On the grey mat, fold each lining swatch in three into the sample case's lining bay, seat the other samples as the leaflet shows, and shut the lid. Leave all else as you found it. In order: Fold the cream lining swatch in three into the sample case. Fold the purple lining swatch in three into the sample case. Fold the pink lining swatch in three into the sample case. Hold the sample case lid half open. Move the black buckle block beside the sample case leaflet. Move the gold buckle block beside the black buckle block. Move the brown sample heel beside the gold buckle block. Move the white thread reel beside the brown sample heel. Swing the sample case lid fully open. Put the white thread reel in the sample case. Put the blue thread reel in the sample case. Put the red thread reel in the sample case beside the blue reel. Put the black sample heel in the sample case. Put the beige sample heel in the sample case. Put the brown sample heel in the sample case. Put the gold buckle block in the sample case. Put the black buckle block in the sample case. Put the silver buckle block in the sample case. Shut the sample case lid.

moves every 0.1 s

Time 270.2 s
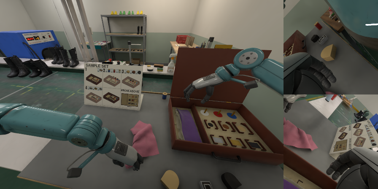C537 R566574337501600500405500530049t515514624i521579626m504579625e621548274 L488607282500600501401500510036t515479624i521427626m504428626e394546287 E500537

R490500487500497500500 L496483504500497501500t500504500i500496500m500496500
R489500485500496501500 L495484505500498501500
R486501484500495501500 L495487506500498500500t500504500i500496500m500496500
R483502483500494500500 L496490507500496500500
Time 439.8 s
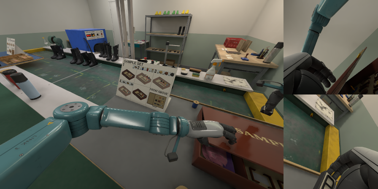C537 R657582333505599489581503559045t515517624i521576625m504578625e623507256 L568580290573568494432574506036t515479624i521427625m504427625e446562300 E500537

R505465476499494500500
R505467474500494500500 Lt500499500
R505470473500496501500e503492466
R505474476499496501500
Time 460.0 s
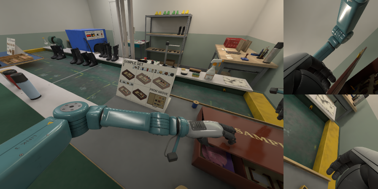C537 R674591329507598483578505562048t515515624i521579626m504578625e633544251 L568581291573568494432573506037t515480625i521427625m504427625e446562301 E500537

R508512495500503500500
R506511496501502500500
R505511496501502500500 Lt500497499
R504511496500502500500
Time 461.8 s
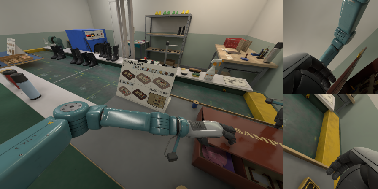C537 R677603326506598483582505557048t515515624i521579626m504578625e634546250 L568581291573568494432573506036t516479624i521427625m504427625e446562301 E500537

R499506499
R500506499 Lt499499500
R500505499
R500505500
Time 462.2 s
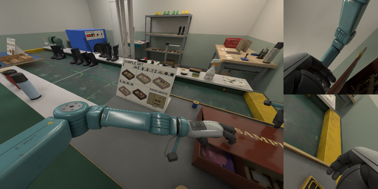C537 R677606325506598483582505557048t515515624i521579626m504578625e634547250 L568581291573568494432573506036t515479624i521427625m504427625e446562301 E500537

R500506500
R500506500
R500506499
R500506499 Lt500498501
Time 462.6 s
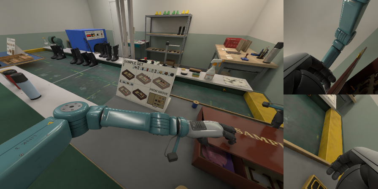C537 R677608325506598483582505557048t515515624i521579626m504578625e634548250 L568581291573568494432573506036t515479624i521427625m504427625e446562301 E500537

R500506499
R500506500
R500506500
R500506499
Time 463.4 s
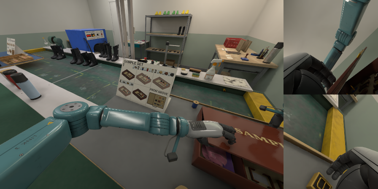C537 R677613325506598483582505558048t515515624i521579626m504578625e633549250 L568581291573568494432573506036t515478624i521427625m504427625e446562301 E500537

R499506499
R500506499 Lt500498500
R500506500
R500505500
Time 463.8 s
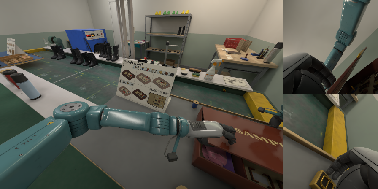C537 R677616325506598483582505557048t515515624i521579626m504578625e633549250 L568581291573568494432573506036t515478624i521427625m504427625e446562301 E500537

R500503500
Lt500499500
R500501500
hold
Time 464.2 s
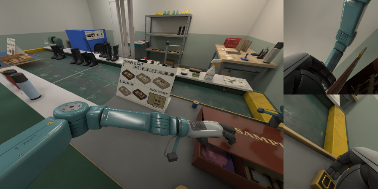C537 R677617325506598483582505558048t515515624i521579626m504578625e633550250 L568581291573568494432573506036t515478624i521427625m504427625e446562301 E500537

Rt500502500i500498500m500499500
Rt500503500
Rt500501500
Rt500503500i500497500m500499500
Rt501509499i500494499m500497500
Rt500503500i500497500m500497500
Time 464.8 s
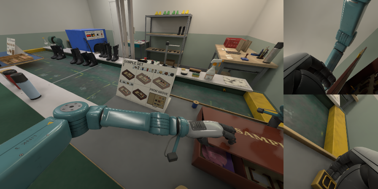C537 R677617325506598483582505558041t515520624i521575625m504577625e633550250 L568581291573568494432573506036t515479624i521427625m504427625e446562301 E500537

Rt500503500i500497500m500499500
Rt499498500i500500501m500498500 Lt501499500
Rt499500500i500498500
Rm500500501
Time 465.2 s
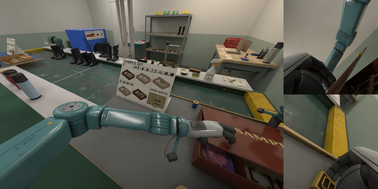C537 R677617325506598483582505558037t515521624i521572626m504574625e633550250 L568581291573568494432573506036t515479624i521427625m504427625e446562301 E500537

Rt500506499i500495499m500499500
Rt500502500i500499500m500497500
Rt501504499i500496499m500498499
Rt501509498i500493498m500497499 Lt500499499
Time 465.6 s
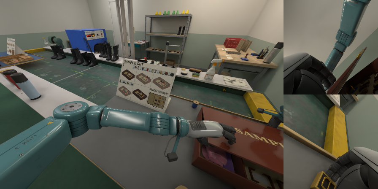C537 R677617325506598483582505558033t515523624i521571625m504572625e633550250 L568581291573568494432573506036t516479624i521427625m504427625e446562301 E500537

Rt501515497i499489498m500496499
hold
Ri499490498m500495499 Lt499499500
Rt501514497i500489497
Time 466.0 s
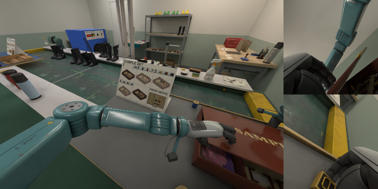C537 R677617325506598483582505558031t515525624i521569625m504571625e633550250 L568581291573568494432573506036t515479624i521427625m504427625e446562301 E500537

hold
hold
Lt500498500
hold
Lt500498501
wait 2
R500494500 Lt500497500
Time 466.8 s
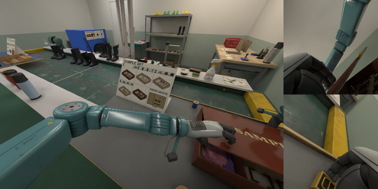C537 R677617325506598483582505558030t515524624i521569625m504571625e633550250 L568581291573568494432573506037t515479625i521427625m504427625e446562301 E500537

R501489501
R501486501
R501485501 Lt500497499
R500483501
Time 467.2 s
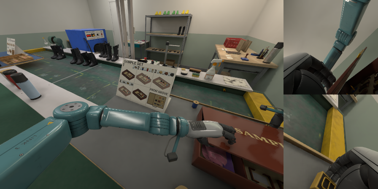C537 R677611325506598483582505558030t515524624i521569625m504571625e634548250 L568581291573568494432573506036t515479625i521427625m504427625e446562300 E500537

R500483500 Lt500497499
R501483500
R501482500
R500481501
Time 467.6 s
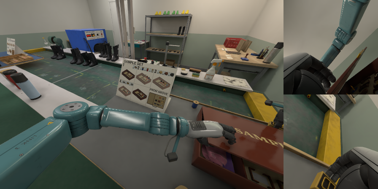C537 R677604325506598483582505558030t515524624i521569625m504571625e634547249 L568581291573568494432573506035t515478624i521427625m504427625e446562301 E500537

R499481501 Lt500499500
R497481501499497500500
R494480503500494500500
R485480507500492500500
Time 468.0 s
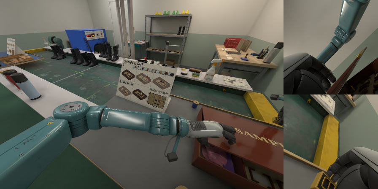C537 R676595326507598483579505561030t515524624i521569625m504571625e634545248 L568581291573568494432573506036t515478624i521427625m504427625e446562301 E500537

R476479511500491500500 Lt500499500
R468478515500490500500e500492503
R462479517499490500500
R459482518500490500500 Lt500499500
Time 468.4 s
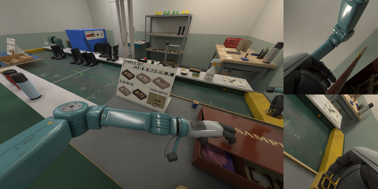C537 R663586332509598484570505572030t515524624i521569625m504571625e634542249 L568581291573568494432573506036t515478624i521427625m504427625e446562301 E500537

R457486518500489500500
R458491517500488500500
R459494516500487501500
R459496516499485501500
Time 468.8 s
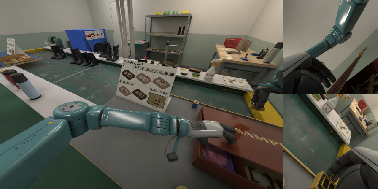C537 R644581339512598486556505583030t515524624i521569625m504571625e633542253 L568581291573568494432573506036t515478624i521427625m504427625e446562301 E500537

R457497515499484500500
R454497515500484500500
R453497514500484501500
R453498513500484501500e494497513
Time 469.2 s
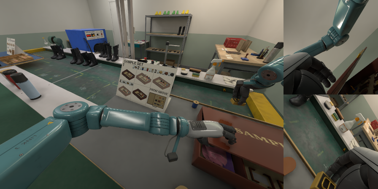C537 R625580346515598489534506594030t515524624i521569625m504571625e630542259 L568581291573568494432573506036t515479624i521427625m504427625e446562301 E500537

R453499513500484500500
R453499511500484500500
R455499509500484501500t502515496
R456500507500484501500
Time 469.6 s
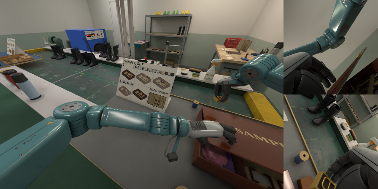C537 R605579351517598492511506599030t515524624i521569625m504571625e627542266 L568581290573568494432573506036t515479624i521427625m504427625e446562301 E500537

R456502505500485501500
R454506503500486500500 Lt500499501
R453509500500486500500e491501513
R454512497500487500500e492501511
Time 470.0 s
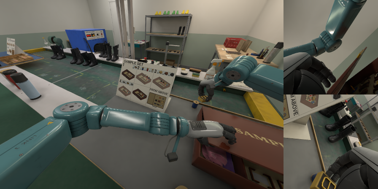C537 R585582352519598496489506599030t515525624i521569625m504571625e623543272 L568581291573568494432573506037t515480625i521427625m504427625e446562300 E500537

R456513495500487501500
R460515494500487501500
R466515493500488501500 Lt501497499
R474514492500489500500
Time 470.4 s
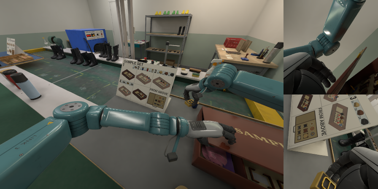C537 R568588350518598500470506595030t515525624i521569625m504571625e619545277 L568581291573568494432573506037t515479625i521427625m504427625e446562300 E500537

R481513493500490500500
R487513493500493500500
R490513493500496500500
R492513494500497501500
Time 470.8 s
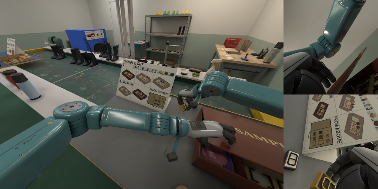C537 R561594347519598502460506591030t515525624i521569625m504571625e618548277 L568581291573568494432573506036t516478624i521427625m504427625e446562301 E500537

R493513495500497501500
R495513495500498500500 Lt500498499
R495512495500498500500
R496512496500498500500
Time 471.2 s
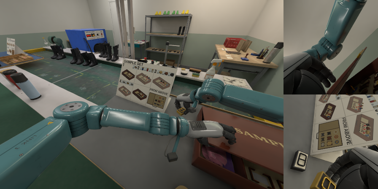C537 R558599345518598503457506590030t515525624i521569625m504571625e618550277 L568581291573568494432573506035t516478624i521427625m504427625e446562301 E500537

R497511497500498500500 Lt499499500
R497511498500498500500
R498509498 Lt499500501
R500505499
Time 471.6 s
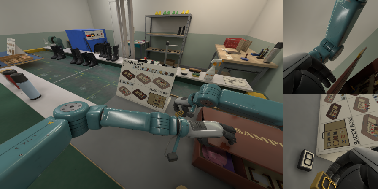C537 R557604344518598503454505589030t515525624i521569625m504571625e618552277 L568581291573568494432573506036t515479624i521427625m504427625e446562301 E500537

R500502499
hold
R500500500 Lt500498500
R500501500
R500505500e500498501 Lt501498500
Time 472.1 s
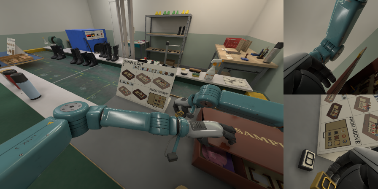C537 R557605344518598503454505589030t515525624i521569625m504571625e618553277 L568581291573568494432573506037t515479625i521427625m504427625e446562301 E500537

R500510500
R501513501
R501515500500499500500
R500510500 Lt500498499
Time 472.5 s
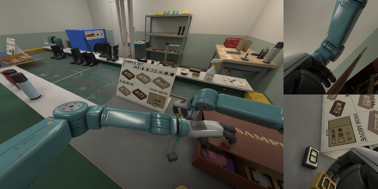C537 R557610344518598503454506589030t515525624i521569625m504571625e618554277 L568580290573568494432573506037t515479625i521427625m504427625e446562301 E500537

Lt500497499
hold
hold
R500501500
R500503500 Lt500499500
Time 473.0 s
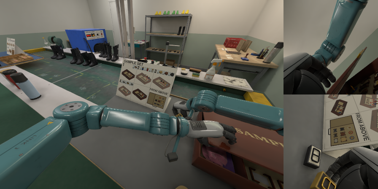C537 R557611344518598503454506588030t515525624i521569625m504571625e618554277 L568580290573568494432573506035t515478624i521427625m504427625e446562301 E500537

R500505499
R501506499500501501500
R501506500
R500506500
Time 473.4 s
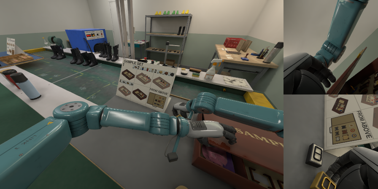C537 R557613344517598503454505589030t515525624i521569625m504571625e618555276 L568580290573568494432573506036t515478624i521427625m504427625e446562301 E500537

R499506500
R500506500 Lt500499500
R501505500
R500505500
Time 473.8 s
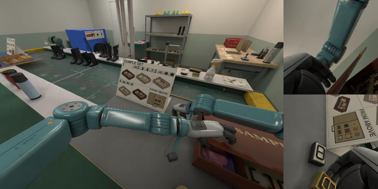C537 R557616344517598503454505589030t515525624i521569625m504571625e618556276 L568580290573568494432573506036t515478624i521427625m504427625e446562301 E500537

R500505500
hold
hold
R500500500
L500500500t499499501
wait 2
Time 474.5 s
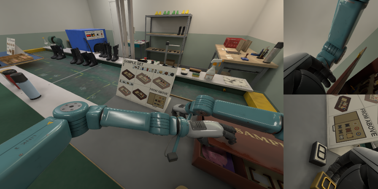C537 R557617344517598503454505589031t515524624i521569625m504571625e617557277 L568580290573568494432573506037t515479625i521427625m504427625e446562301 E500537

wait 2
R501500500t501508499i499494499m500498500 Lt500498499
Rt500501500i500499500m500499500
Rt500499500i500501500m500501500 Lt501498499
Rt500499500i500502500m500502500
Rt500498500i500502500m500503500
Ri500502500
Rm500501500
Rt500498500i500502500
Rt500496500i500504500m500502500
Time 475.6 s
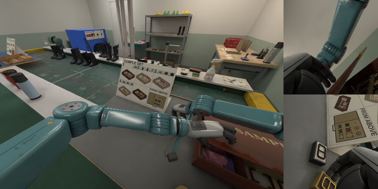C537 R557617344517598503454505589038t515520624i521573625m504574625e617557276 L568580290573568494432573506036t515478624i521427625m504427625e446562301 E500537

hold
Rm500502500 Lt500499500
Ri500501500
R500498500
R500493500
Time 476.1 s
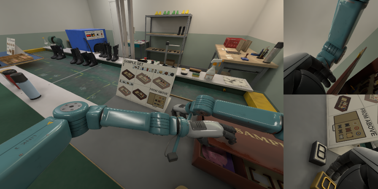C537 R557616344517598503454505589044t515518624i521576625m504576625e617557276 L568580290573568494432573506036t515479624i521427625m504427625e446562301 E500537

R500488500
R500486499
R500485500
R500484500
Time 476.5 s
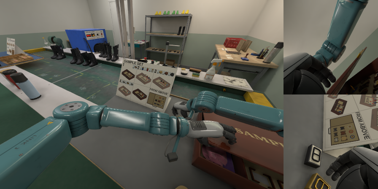C537 R557611344517598503454505589044t515517624i521576625m504576625e618555276 L568580290573568494432573506036t515479624i521427625m504427625e446562301 E500537

R499484500
R500483500
R500483500
R500483500
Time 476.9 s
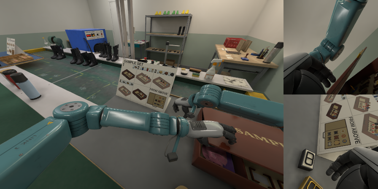C537 R557603344517598503454505589044t515517624i521576625m504576625e618552277 L568581290573568494432573506036t515479624i521427625m504427625e446562301 E500537

R500486500
hold
hold
R500500500
hold
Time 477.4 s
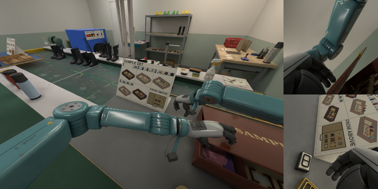C537 R557600344517598503454505589044t515517624i521576625m504576625e619550277 L568580290573568494432573506036t515479624i521427625m504427625e446562301 E500537

R500497500500501500500t501499500i500501500m500501500 Lt499499500
R500491501500503500500
R502485503500506501500t500497500i500503500m500503500
R507483507500510502500
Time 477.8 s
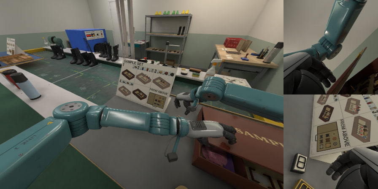C537 R558595344516599502460505592047t515516624i521578625m504578625e618549277 L568580290573568494432573506036t515479624i521427625m504427625e446562301 E500537

R513484511499513502500t500496500i500504500m500503500
R519484515499514502500i500502500
R523485518499515502500t500496500i500503500m500503500 Lt500499500
R526488519499515501500e498491503
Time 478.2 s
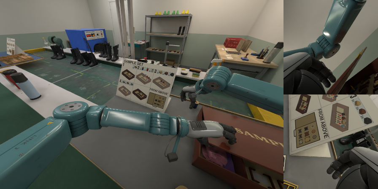C537 R566589351513599497481506598054t515512624i521582625m504581625e618547278 L568580290573568494432573506036t515479624i521427625m504427625e446562301 E500537

R526490519499514501500t500497500i500503500m500504500
R527494517499515502500 Lt501498500
R529497515500516502500t500498500i500502500
R533500513500517501500
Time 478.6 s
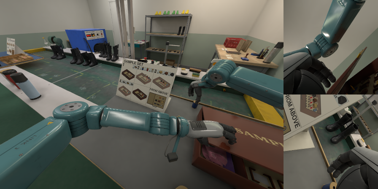C537 R578586358509599493503506600060t515510624i521584625m504585625e617545279 L568580290573568494432573506036t515479624i521427625m504427625e446562301 E500537

R537502511500517501500t500498500i500502500m500501500
R539503510500517501500
R539503508501517501500m500501500
R537503506501517501500
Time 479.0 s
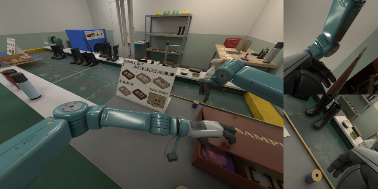C537 R595588362505599491529507596062t515508624i522586625m504585625e618545278 L568580290573568494432573506036t515478624i521427625m504427625e446562301 E500537

R533504504501516500500t500499500m500501500e502498498
R528505502500514500500
R523506501500511500500
R519509500500509500500 Lt500499500
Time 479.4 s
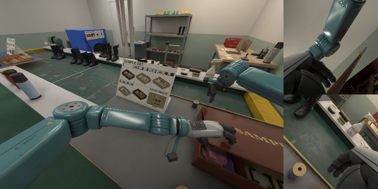C537 R606590363503600491547507588063t515507624i522586625m504586625e619545277 L568581291573568494432573506036t515478624i521427625m504427625e446562301 E500537

R516511499500507500500
R515513499500506500500
R513514499501506500500
R510514499501505500500
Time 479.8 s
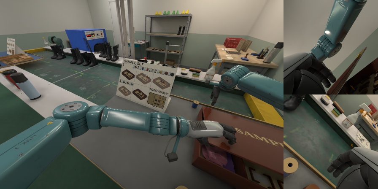C537 R612596362502600491555507583063t515507624i522586625m504586625e620547276 L568581290573568494432573506036t515479624i521427625m504427625e446562301 E500537

R508513498500505500500
R507512498500505500500
R505509499 Lt499499500
R502505499500501500500
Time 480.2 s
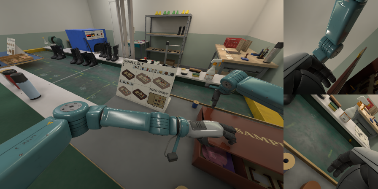C537 R615600362501600491559507580063t515507624i522586625m504586625e620549275 L568581290573568494432573506036t515479624i521427625m504427625e446562301 E500537

hold
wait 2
R500501500
R500503500
R500505500 Lt500498500
